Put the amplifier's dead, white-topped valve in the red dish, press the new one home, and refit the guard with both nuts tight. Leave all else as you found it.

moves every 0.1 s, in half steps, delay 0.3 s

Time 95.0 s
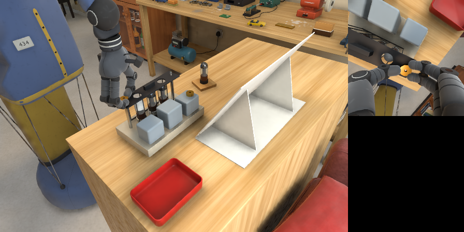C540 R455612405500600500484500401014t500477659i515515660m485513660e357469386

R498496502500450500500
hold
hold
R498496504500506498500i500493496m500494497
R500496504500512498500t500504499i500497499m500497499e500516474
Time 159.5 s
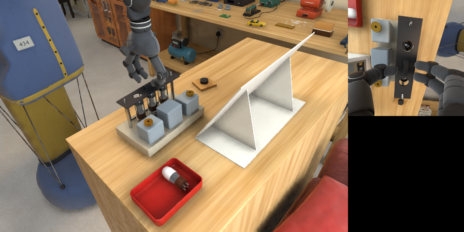C540 R473604422498600501419497558036t500470658i515529660m485529660e374484382

R504504374500424496500e474488492
R504522404498432496500e488514474
R502552448498450496500e508556446
R500570482498468498500e518580436
R500556496e518572446
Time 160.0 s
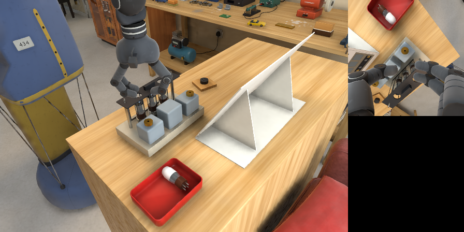C540 R473603393500600501400500496036t500470658i515529660m485529660e366481379

R498532504e514550466
R498510506e508524486
R498500506498500500500e506510496
hold
R500498502
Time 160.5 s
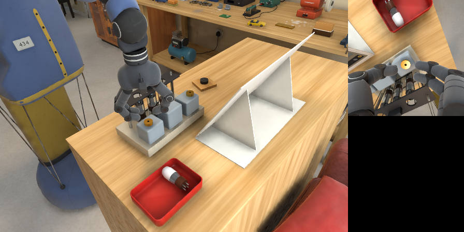C540 R473616390500600501402501482036t500470658i515529660m485529660e369495368

hold
hold
hold
R500508502
R502520502
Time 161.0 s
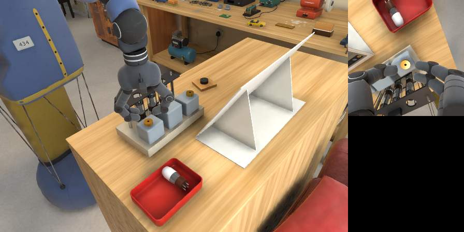C540 R473615390500600500402500482036t500470658i515529660m485529660e369495368

R502526500
R500528500
R500526502
R500518504
R498508504
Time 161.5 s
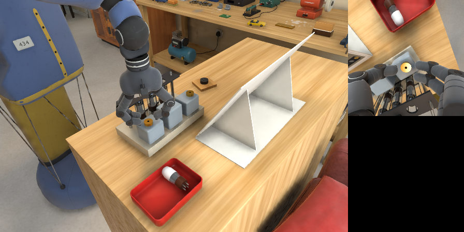C540 R474621390500600500402500482036t500470658i515529660m485529660e371498366

hold
hold
R500498502
hold
hold
hold
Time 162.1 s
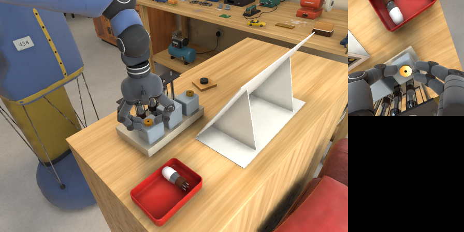C540 R474624390500600500402500482036t500470658i515529660m485529660e371500366

Rt500506500i500495500m500495500
hold
Rm500495500
Rt500502500i500495500m500495500
Rt500502500i500495500m500495500
Ri500495500m500495500
Rt500503500i500495500m500495500
Rt500498500i500495500m500499500
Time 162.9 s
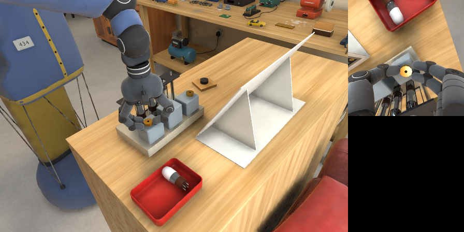C540 R474624390500600500402500482024t500476658i515522660m485522660e372500366

Rt500498500i500495500m500501500
Ri500495500
Ri500495500
Rt500503499i500500499m500498499
Rt500505499i500500499m500497499
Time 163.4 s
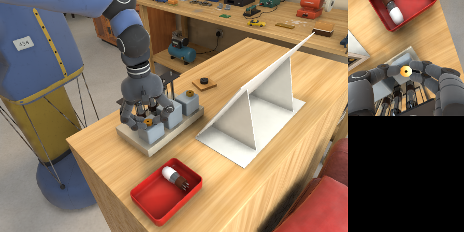C540 R474624390500600500402500482020t500475659i515515660m485520660e371500366

R500492504
R500480504t500504499i500498499m500497499
R500462502i500497499
R498444502t500504498i500496498m500496498
R498428502500494500500e486464520
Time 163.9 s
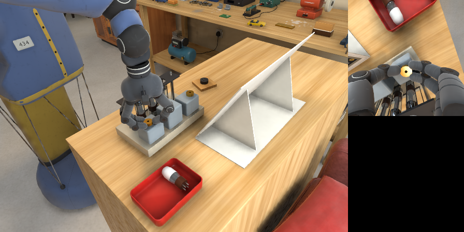C540 R474623390500600500402500482017t500477658i515515660m485519660e371499366

R500416504500480500500
R496422508500456500500i500496499m500496499
R486446514498428500500
R474468522498408500500t500505498i500495498m500495498
R464482530500402500500t500506498e474458524
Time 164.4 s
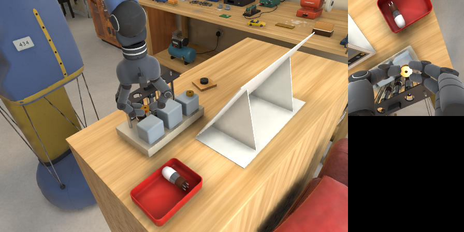C540 R474606390501600500404501471016t500478658i515514660m485518659e366488371

R456492536500400502500m500495498
R452496538500402502500
R452498540500402500500
R454498538502404500500e472468516
R462506532502408500500e482486502
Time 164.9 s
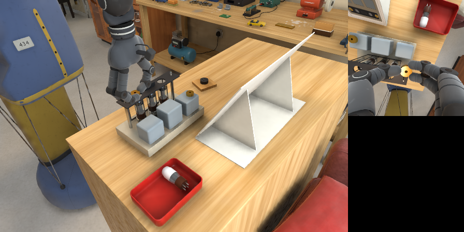C540 R465601397500600500460500408015t500478658i515514660m485518660e358476378

R476516524500418500500e496510484
R488526512500440502500
R494526506502468502500
R498518504
R500506504500498500500t500505498
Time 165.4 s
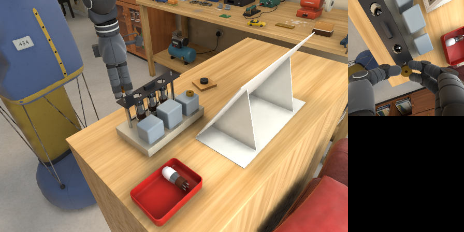C540 R455604405501600500541499409015t500478658i515514660m485518660e354473379

R500500504t500504498i500496498m500496498
hold
hold
hold
hold
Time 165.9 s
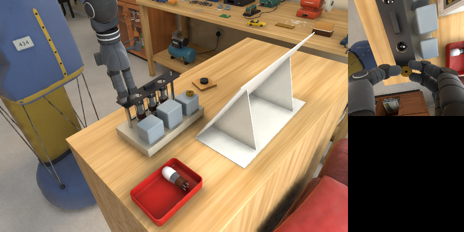C540 R455607405500600500550500413015t500478659i515514660m485518660e355474378

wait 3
R500500502
R502504504
R502508504
R502508504
R500508502
R498506502498500498500
hold
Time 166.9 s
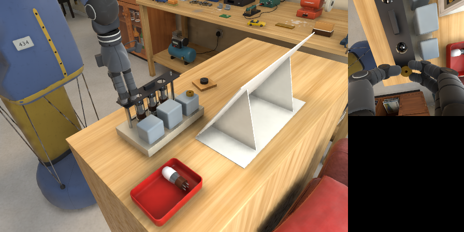C540 R456609405500600501549500413015t500478659i515514660m485518660e357475378

R500498504
hold
hold
R498500502
R498502502500502500500t500505498
